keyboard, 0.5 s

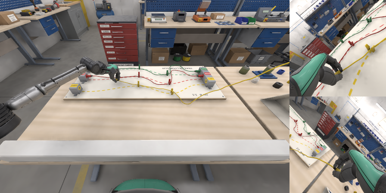R 559 167 348, -1 98 19, -25 -19 95, 8, tips 16 33 125, 23 54 125, 6 56 125, -10 42 56, -22 42 51. L -180 424 552, 6 98 17, -34 18 -93, 8, tips 15 -34 125, 24 -56 125, 6 -59 126, -10 -43 56, -22 -42 51. Base. Head 0 42. Camera 471, 0 73 69, 100 0 0

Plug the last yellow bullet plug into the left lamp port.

R> a27 f60 w3 e1 x8 L> a57 f3 s29 q5 x8
